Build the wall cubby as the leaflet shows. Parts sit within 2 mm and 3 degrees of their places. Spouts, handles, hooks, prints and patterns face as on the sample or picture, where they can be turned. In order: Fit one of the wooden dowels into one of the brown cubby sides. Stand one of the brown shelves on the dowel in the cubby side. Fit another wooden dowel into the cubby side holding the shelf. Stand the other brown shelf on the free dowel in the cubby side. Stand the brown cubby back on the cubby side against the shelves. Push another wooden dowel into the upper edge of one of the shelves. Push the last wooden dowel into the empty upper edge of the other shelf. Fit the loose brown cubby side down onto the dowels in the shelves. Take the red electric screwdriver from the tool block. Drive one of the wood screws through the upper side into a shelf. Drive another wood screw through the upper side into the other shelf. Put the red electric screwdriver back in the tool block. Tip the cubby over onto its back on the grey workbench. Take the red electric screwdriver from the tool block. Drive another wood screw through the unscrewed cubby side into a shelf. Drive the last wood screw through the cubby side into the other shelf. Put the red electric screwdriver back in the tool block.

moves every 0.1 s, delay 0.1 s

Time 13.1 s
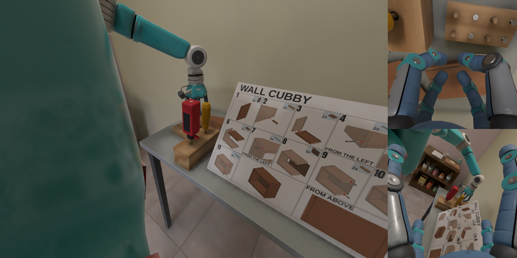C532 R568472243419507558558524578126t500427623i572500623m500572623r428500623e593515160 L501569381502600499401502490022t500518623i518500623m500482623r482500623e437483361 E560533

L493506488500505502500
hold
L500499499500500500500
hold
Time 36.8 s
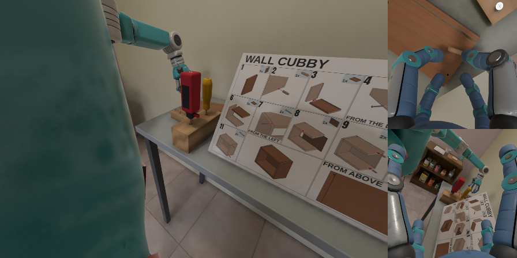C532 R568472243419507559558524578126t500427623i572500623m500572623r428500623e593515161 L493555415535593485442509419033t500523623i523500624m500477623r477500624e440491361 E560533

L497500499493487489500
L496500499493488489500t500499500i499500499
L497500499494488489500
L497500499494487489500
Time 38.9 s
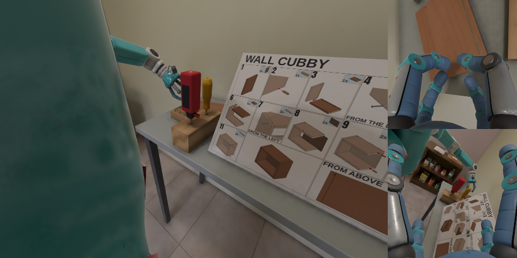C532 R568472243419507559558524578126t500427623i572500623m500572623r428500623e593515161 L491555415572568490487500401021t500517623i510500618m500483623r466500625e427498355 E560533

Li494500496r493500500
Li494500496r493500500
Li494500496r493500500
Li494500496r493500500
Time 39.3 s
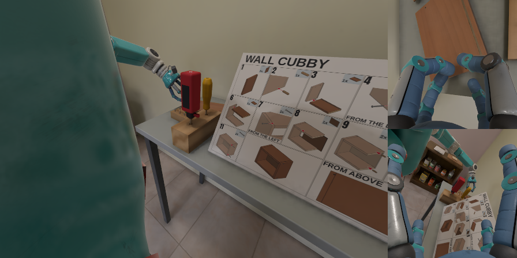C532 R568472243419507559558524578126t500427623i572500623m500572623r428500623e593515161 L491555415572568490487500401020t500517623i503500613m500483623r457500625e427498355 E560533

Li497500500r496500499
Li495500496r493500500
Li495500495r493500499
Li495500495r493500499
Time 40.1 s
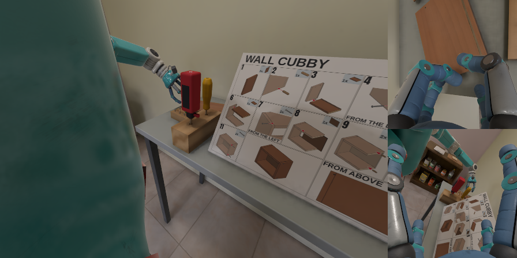C532 R568472243419507559558524578126t500427623i572500623m500572623r428500623e593515161 L491555415572568490487500401020t500517623i493500604m500483623r443500624e427498355 E560533

Li496500495r493500498
Li496500495r493500498
Li496500495r493500498
Li496500495r493500498
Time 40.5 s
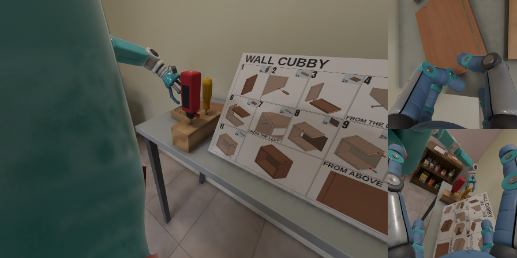C532 R568472243419507559558524578126t500427623i572500623m500572623r428500623e593515161 L491555415572568490487500401020t500517623i488500599m500483623r436500622e427498355 E560533

Li496500495r493500498
Li497500495r502500502
Li497500494r496500499
Li497500494r493500497
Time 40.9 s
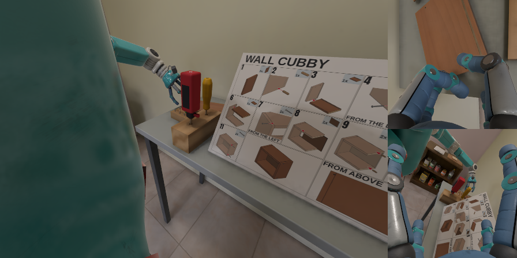C532 R568472243419507559558524578126t500427623i572500623m500572623r428500623e593515161 L491555415572568490487500401020t500517623i484500593m500483623r432500622e427498355 E560533

Li497500494r493500497
Lr493500497
Li499500496r493500497
Lr493500497
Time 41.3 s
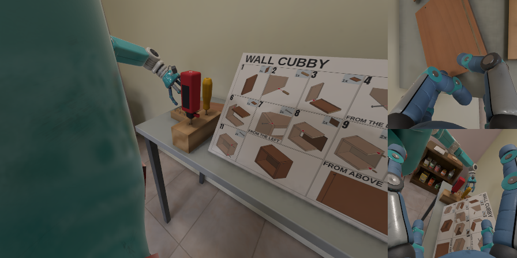C532 R568472243419507559558524578126t500427623i572500623m500572623r428500623e593515161 L491555415572568490487500401020t500517623i482500587m500483623r423500618e427498355 E560533

Li500500497r493500496
Lr493500496
Li500500497
hold
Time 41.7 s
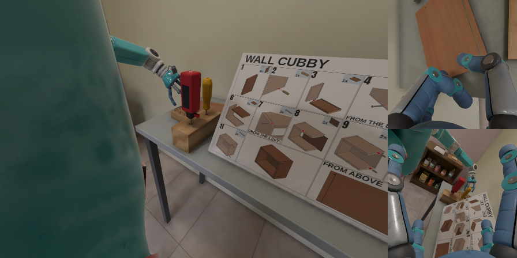C532 R568472243419507559558524578126t500427623i572500623m500572623r428500623e593515161 L491555415572568490487500401020t500517623i482500585m500483623r415500614e427498355 E560533

Li500500498r497500499
Li500500498
Li500500498r502500502
Li500500498r497500499
Li500500498r497500498
Lr496500497
Li501500498r496500497
hold
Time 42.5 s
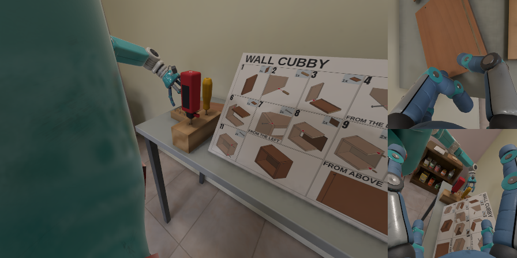C532 R568472243419507559558524578126t500427623i572500623m500572623r428500623e593515161 L491555415572568490487500401020t500517623i483500579m500483623r409500611e427498355 E560533

Lr498500499
Lr498500499
Lr498500499
Lr498500499
Lr498500498
Lr498500498
Lr498500498
Lt500499499r498500499
Lt500498499
Lt500497498r498500499
Lr498500498
Lr497500498
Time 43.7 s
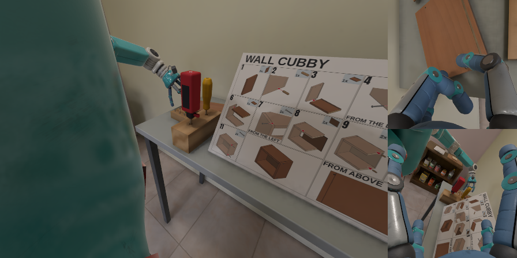C532 R568472243419507559558524578126t500427623i572500623m500572623r428500623e593515161 L491555415572568490487500401017t500514621i483500579m500483623r404500608e427498355 E560533

Lr497500498
Lt500499499
Lr499500499
Lt500499499r498500498
Lt500499499
Lt500499499
Lt500499499r498500498
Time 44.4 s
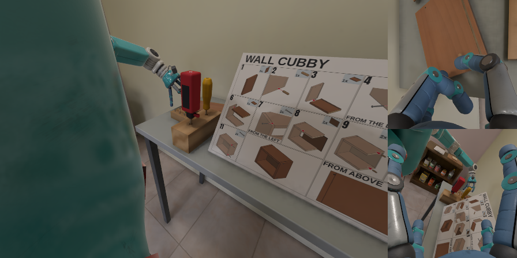C532 R568472243419507559558524578126t500427623i572500623m500572623r428500623e593515161 L491555415572568490487500401015t500512619i483500579m500483623r399500604e427498355 E560533

Lr498500498
Lt500505500m500497500
hold
Lt500505500m500497500
Lm500496500
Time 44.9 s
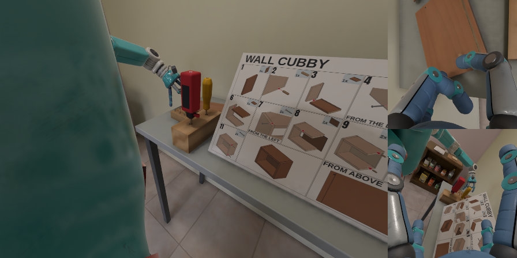C532 R568472243419507559558524578126t500427623i572500623m500572623r428500623e593515161 L491555415572568490487500401024t500517619i483500579m500480623r398500603e427498355 E560533

Lm500496500
Lt500501500
hold
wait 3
L501504499
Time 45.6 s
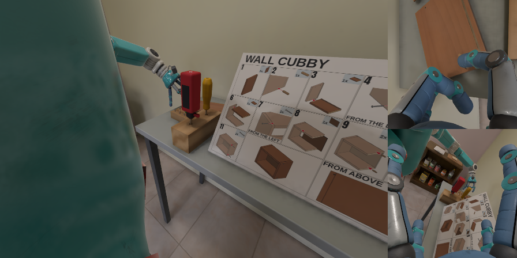C532 R568472243419507559558524578126t500427623i572500623m500572623r428500623e593515161 L491555415572568490487500401028t500518619i483500579m500477623r398500603e427498355 E560533

L503509499
L503512499
L503512499
L502511499
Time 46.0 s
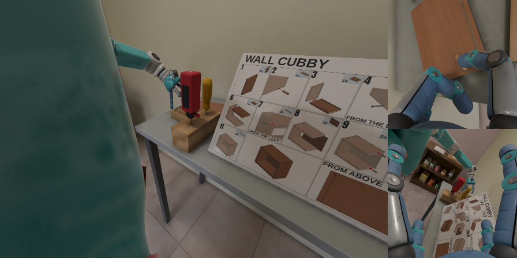C532 R568472243419507559558524578126t500427623i572500623m500572623r428500623e593515161 L493560415572568490487499401028t500518619i483500579m500477623r398500603e430501355 E560533

L503510499500501500500
L501506499
hold
hold
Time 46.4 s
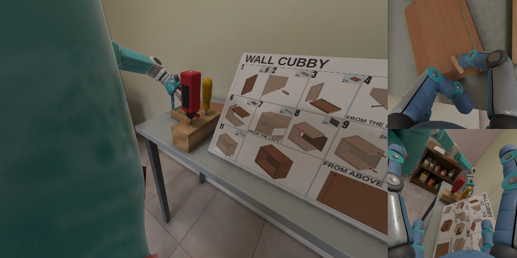C532 R568472243419507559558524578126t500427623i572500623m500572623r428500623e593515161 L493564414572568490486499401028t500518619i483500579m500477623r398500603e433503355 E560533

hold
Lt500496500m500503501
L500499500
Lt500496500
Lt500497498m500504500
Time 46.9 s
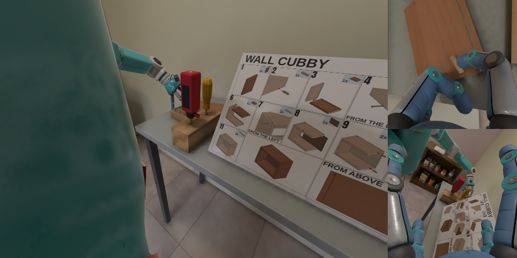C532 R568472243419507559558524578126t500427623i572500623m500572623r428500623e593515161 L493564415572568490487500401023t500515619i483500579m500479624r398500603e433503355 E560533

Lt500499499m500504499
hold
Lt500499499
hold
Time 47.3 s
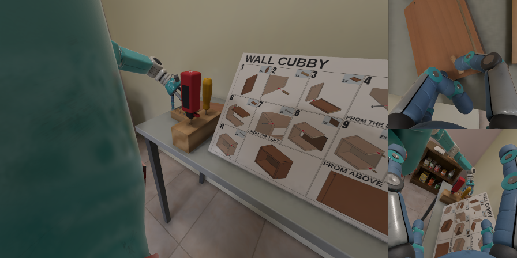C532 R568472243419507559558524578126t500427623i572500623m500572623r428500623e593515161 L493564415572568490486499401016t500512617i483500579m500483623r398500603e433503355 E560533

Lm500501500
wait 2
L499499500502500500500
L499500500503500500500t500500499
L500500499503499501500
L500500499503499501500
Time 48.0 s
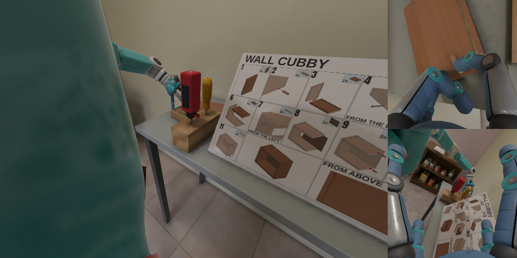C532 R568472243419507559558524578126t500427623i572500623m500572623r428500623e593515161 L494564414572569492487502401015t500512616i483500579m500483623r398500603e431503355 E560533

L499500500503500501500t500499499
L500500500503500500500
L500501499503500500500
L500501499503500501500
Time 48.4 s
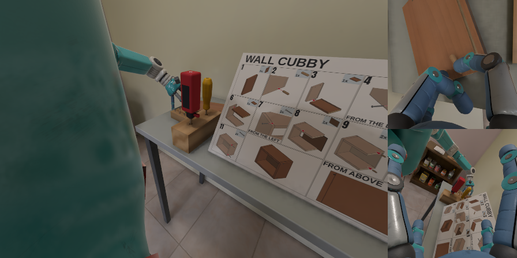C532 R568472243419507559558524578126t500427623i572500623m500572623r428500623e593515161 L494565414572570495487506401014t500511615i483500579m500483623r398500603e429503354 E560533

L500500500503500501500
L500500499503500501500t500501501
L499500499503500501500
L499501499502500501500t500501502
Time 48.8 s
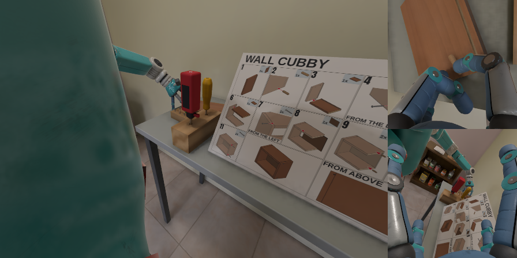C532 R568472243419507559558524578126t500427623i572500623m500572623r428500623e593515161 L494566414570571498487510401014t500511615i483500579m500483623r398500603e427503353 E560533

L500503500502500500500
L500505499t500499499
L500505500t500500499
L499505500
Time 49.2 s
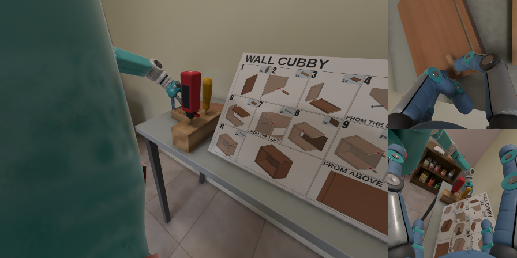C532 R568472243419507559558524578126t500427623i572500623m500572623r428500623e593515161 L494568414570571500487513402015t500511616i483500579m500483623r398500603e427504353 E560533

Lt500500499
L500500499
hold
hold
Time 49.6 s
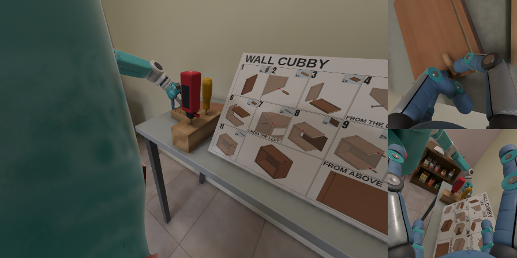C532 R568472243419507559558524578126t500427623i572500623m500572623r428500623e593515161 L494569414570571500487513402014t500511615i483500579m500484623r398500603e428505353 E560533

Lm500500501
Lt500500501m500499501
hold
Lt500501502
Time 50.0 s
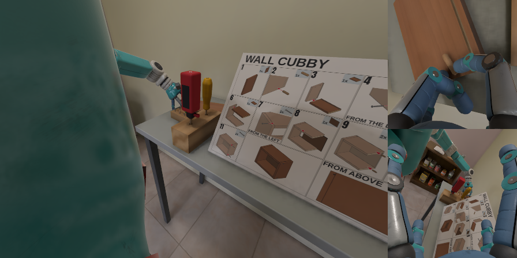C532 R568472243419507559558524578126t500427623i572500623m500572623r428500623e593515161 L494569414570571500487513402014t500511615i483500579m500484623r398500603e428505353 E560533

hold
Lt500500499
Lt500500499m500499500
hold
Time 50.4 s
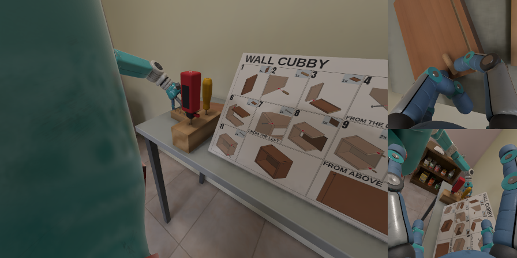C532 R568472243419507559558524578126t500427623i572500623m500572623r428500623e593515161 L494569414570571500487513402015t500512616i483500579m500483623r398500603e428505353 E560533

Lt500499499
Lm500499500
hold
Lm500500499
Lt500501501m500501500
